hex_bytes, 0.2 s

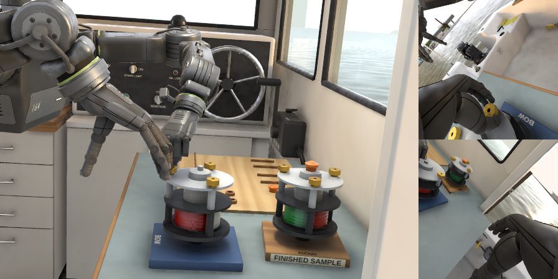R -97 198 644, 0 100 1, 97 0 23, 81, tips 13 -10 103, 18 89 104, 3 90 105, -11 90 102, -24 88 86. L -60 291 976, 0 100 0, 37 0 93, 22, tips 13 -21 104, 20 -55 105, 5 -57 105, -8 -36 47, -18 -35 43. Base. Camera 467, 2 23 97, 100 -7 0

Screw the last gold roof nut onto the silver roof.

80080080080080080000080080080080080080080080080080080080080080080078178F801801800800B8F8008008008008008008007F380180180282A800800800800800800
